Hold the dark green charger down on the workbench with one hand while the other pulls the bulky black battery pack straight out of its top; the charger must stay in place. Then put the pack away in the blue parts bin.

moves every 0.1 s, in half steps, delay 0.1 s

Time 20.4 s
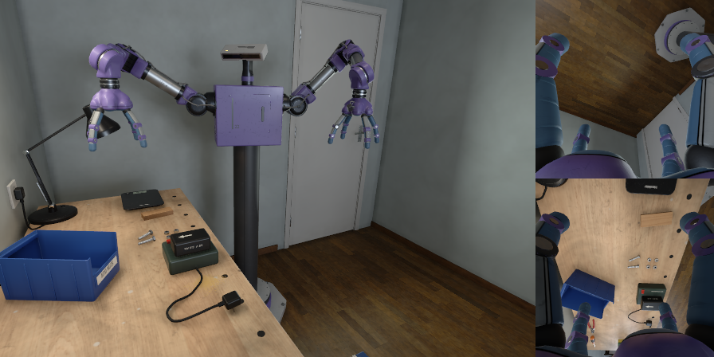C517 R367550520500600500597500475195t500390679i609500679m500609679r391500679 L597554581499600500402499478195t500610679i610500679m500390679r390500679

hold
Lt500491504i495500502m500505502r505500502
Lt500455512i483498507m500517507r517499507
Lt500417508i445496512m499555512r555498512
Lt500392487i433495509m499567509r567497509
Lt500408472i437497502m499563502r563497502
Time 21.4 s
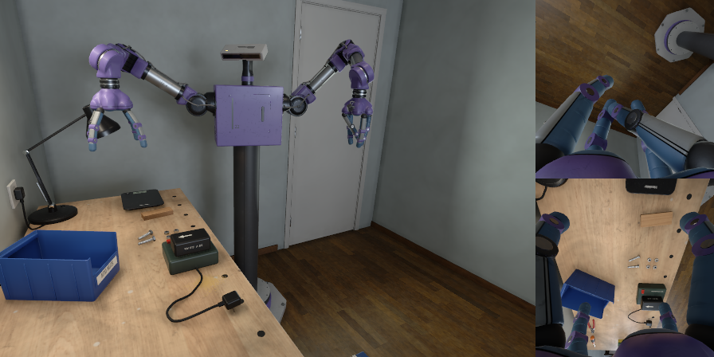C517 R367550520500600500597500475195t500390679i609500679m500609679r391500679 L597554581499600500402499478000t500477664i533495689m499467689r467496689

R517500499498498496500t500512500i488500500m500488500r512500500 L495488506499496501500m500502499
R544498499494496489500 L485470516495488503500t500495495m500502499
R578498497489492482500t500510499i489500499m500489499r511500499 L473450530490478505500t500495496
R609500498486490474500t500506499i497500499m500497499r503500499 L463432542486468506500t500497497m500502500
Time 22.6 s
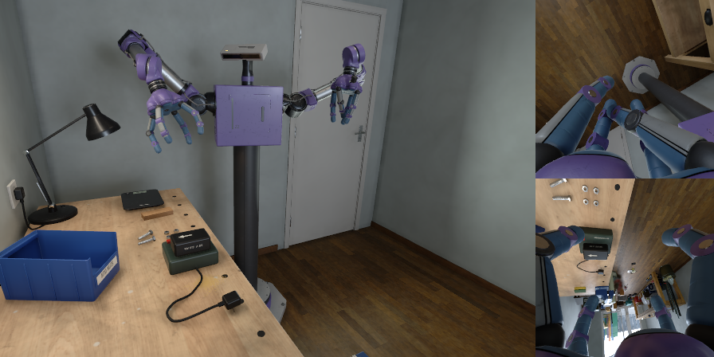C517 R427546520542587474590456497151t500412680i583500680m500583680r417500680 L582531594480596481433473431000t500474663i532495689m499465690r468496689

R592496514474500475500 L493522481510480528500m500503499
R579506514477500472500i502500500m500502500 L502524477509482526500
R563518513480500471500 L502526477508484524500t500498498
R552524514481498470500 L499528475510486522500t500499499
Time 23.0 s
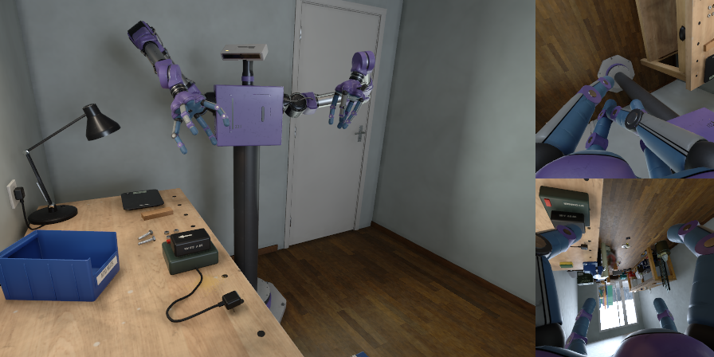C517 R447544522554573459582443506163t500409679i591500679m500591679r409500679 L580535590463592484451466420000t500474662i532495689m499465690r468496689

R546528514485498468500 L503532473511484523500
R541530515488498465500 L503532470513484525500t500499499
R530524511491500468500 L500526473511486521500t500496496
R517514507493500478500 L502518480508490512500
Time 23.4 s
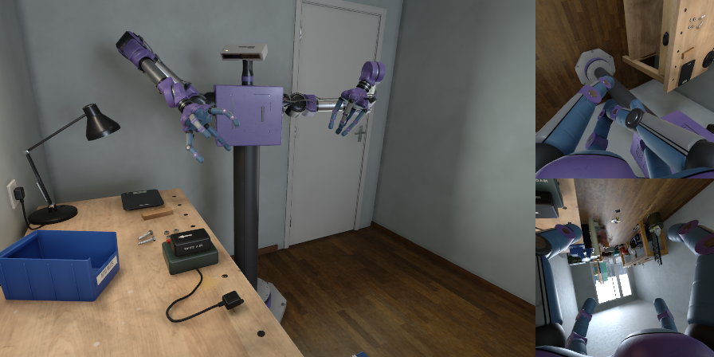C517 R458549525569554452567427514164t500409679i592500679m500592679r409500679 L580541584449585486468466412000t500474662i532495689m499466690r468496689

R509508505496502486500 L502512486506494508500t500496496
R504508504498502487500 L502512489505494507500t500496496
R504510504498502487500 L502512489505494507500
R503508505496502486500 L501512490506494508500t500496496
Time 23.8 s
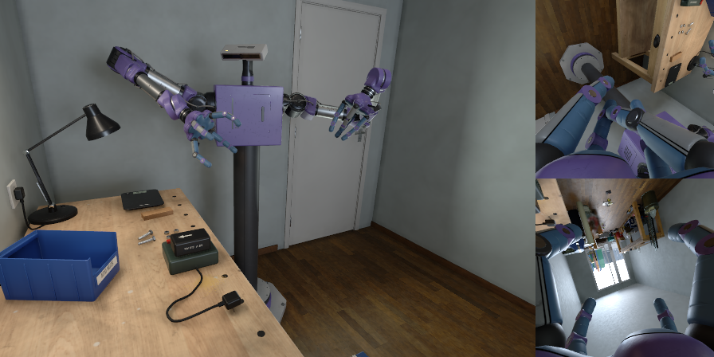C517 R461552526575542450556419516164t500409679i592500679m500592679r409500679 L580545580442581487476468408000t500473661i532495689m499465690r468496689

R504508504498502487500 L501512487506494508500t500496496m500502499
R503508503496504486500 L503514484505492510500
R500508500496506483500 L504514480508490512500t500496496m500501500
R499510499496510480500 L505514473509488514500m500499500
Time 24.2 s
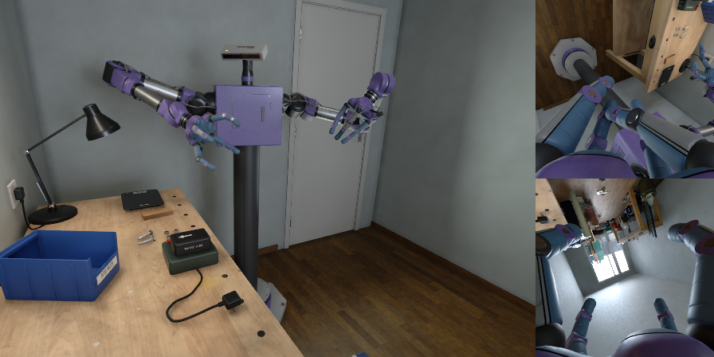C517 R462553526578535448549415517164t500409679i592500679m500592679r409500679 L580547578438578487482470406000t500472660i532495689m499465690r468496689

R497514497497510479500 L504516469511488515500
R494512498496512480500 L504514474509488514500m500501500
R490512494498512485500 L504510474508488512500t500499500m500499500
R487512491499512486500 L505506473509488511500m500500501
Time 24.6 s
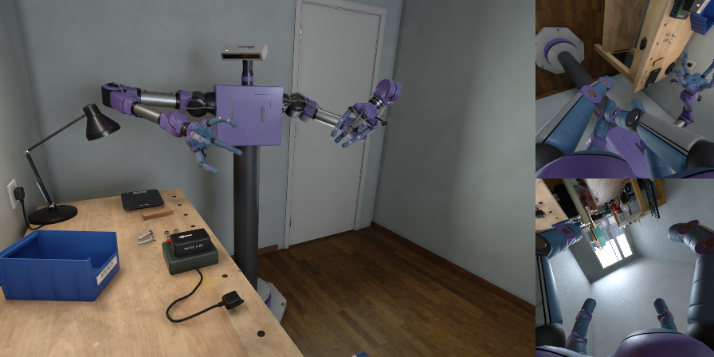C517 R461555526578519440536408517164t500409679i592500679m500592679r409500679 L581550571431571487494476403000t500471659i532495689m499463690r468496689

R485510490499512486500 L505504470509490511500t500499499m500502500
R485510490499514486500 L503504470509490511500t500499499m500502500
R479510479501516487500 L504502466508488512500m500506499
R471510463502520489500 L505500461509486514500
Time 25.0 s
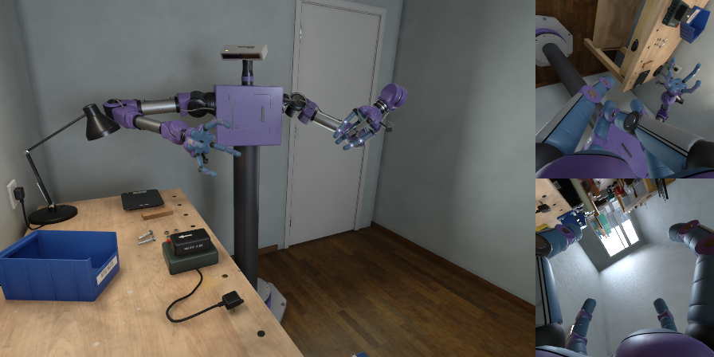C517 R458557524574512434529406516164t500409679i592500679m500592679r409500679 L581551566427566486503482402000t500471659i532495689m499461691r468496689

R467512452505522488500 L505498456512486513500
R468498445505522491500 L503494449515484516500m500506499
R465462428507524493500 L499488432520480520500
R463430424508524497500 L494486420521480521500
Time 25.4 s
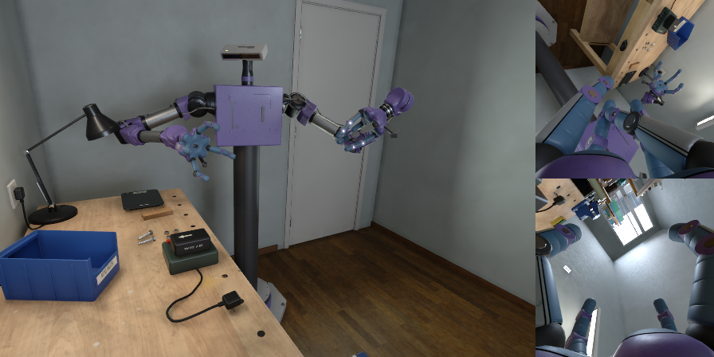C517 R452558516565507424522403510164t500408679i592500679m500592679r409500679 L582550557422560484514491401000t500471660i532495689m499462691r468496689

R471414445508522500500 L487488419521482521500t500499499m500504499
R481408467507518501500 L481488425522484520500
R488408484509516502500 L474494426524488518500
R488412495509514505500 L464502423522490517500m500504499
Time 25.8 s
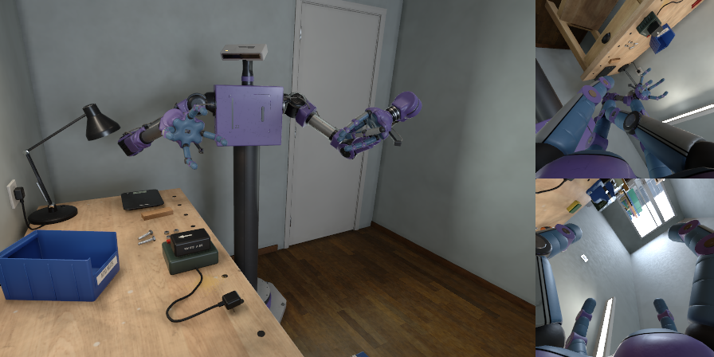C517 R444541501551511415521402500164t500408679i592500679m500592679r408500679 L579547539414549482528514405000t500472660i532495689m499463691r468496689

R492414506510510506500 L459508423524490516500
R491420510510508509500 L450518426526490515500
R488428511511508512500 L443528428528492514500t500500499m500503499
R483434504511506515500 L437534433528494514500m500502499
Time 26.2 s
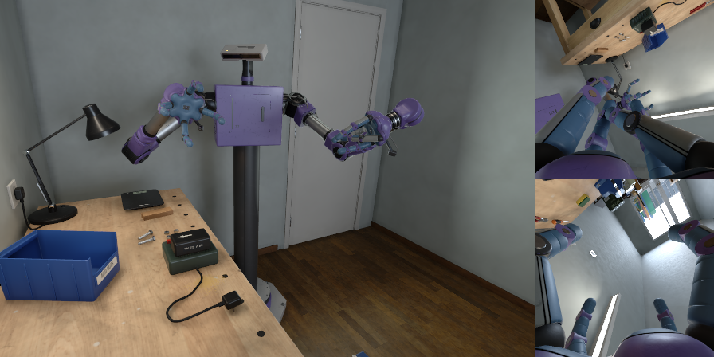C517 R442525501545519413524403491164t500408679i592500679m500592679r408500679 L571547525410542485531533411000t500471660i532495689m499463690r468496689

R478440491514504518500 L431540436528496511500
R474454469521502519500 L424548438529496510500
R471474437528500520500 L417554440529498510500m500505499
R475502411535498518500 L410560444529498510500m500506499
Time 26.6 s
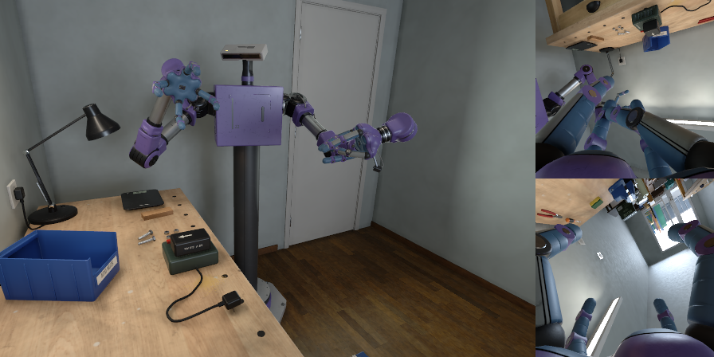C517 R437511500539535415536409479164t500408679i592500679m500592679r408500679 L554556509407535491528557423000t500472659i532495689m499464690r468496689

R487534397541496515500 L406564449529498507500
R498560397543494512500 L405566456530498505500m500501500
R507580402543494509500 L404568460530498505500
R515596411543496509500 L403566465529496504500
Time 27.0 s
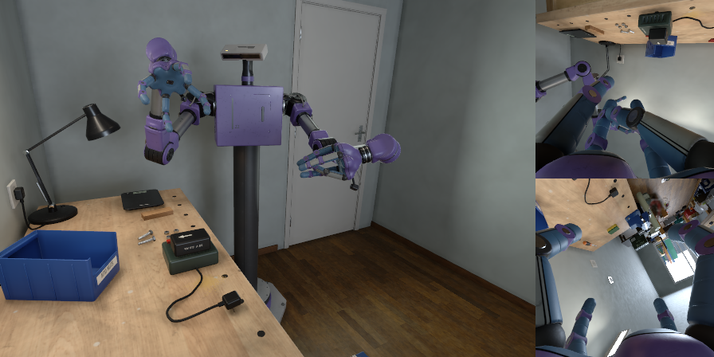C517 R434517481538562431547423457164t500408679i592500679m500592679r408500679 L534570499405531499525574438000t500472660i532495689m499465690r468496689

R521608422542498510500 L401566470529496504500
R524618433539498513500 L401568476529496504500m500501500
R524624443536500516500 L400568478529494504500
R524628455535504521500 L400568483529492504500
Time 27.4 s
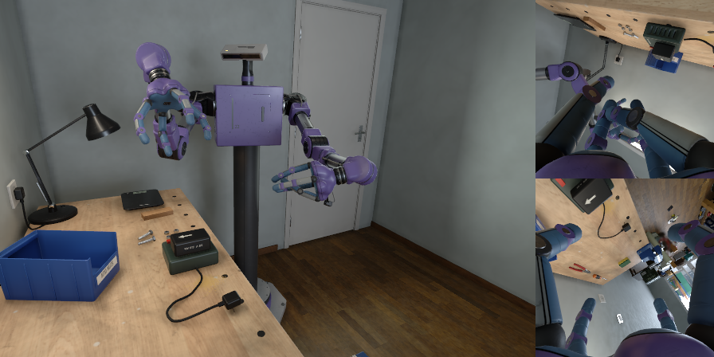C517 R439539465536582455555443439164t500408679i592500679m500592679r408500679 L512584493404527504522587456000t500472660i532495689m499464690r468496689

R522632466533506524500 L399570488527490505500
R518634476533508526500 L399572490527486505500
R515634484533508529500 L400570492527484508500
R512624492529508528500 L409566494526482510500
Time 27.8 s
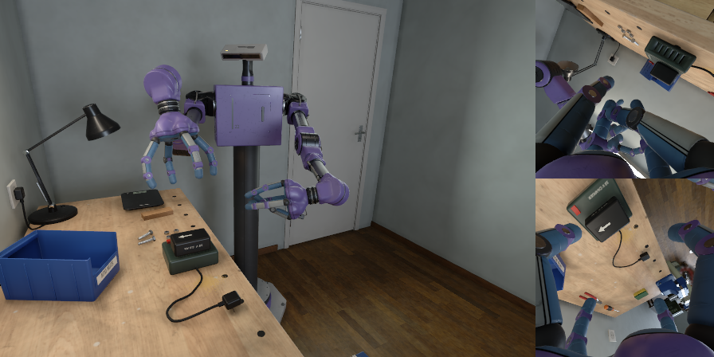C517 R444566458521595478561470426164t500408679i592500679m500592679r408500679 L489599491403522504521595477000t500472660i532495689m499464690r468496689

R506608500524508524500 L424554492520482510500
R499584501518508519500 L444542493515484508500t500498499m500503500
R496560502511506515500 L463528494510488506500
R497538503505504510500 L480520496507492504500m500504499
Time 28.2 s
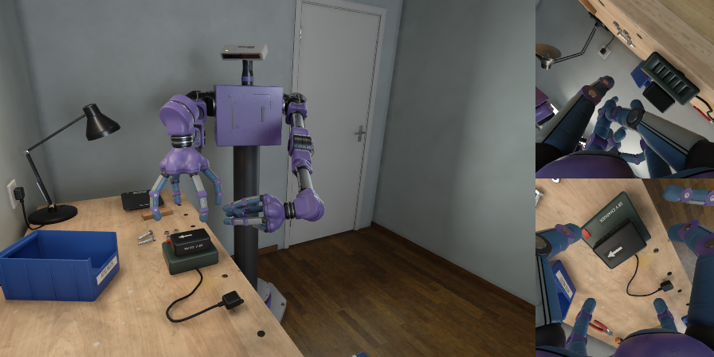C517 R445588457504600497560495420164t500408679i592500679m500592679r408500679 L472610490401515496515599495000t500472660i532495689m499463690r468496689

R499518501502502504500 Lt500499499
L500502497m500504499
Lt500499499m500504499
Lm500503499
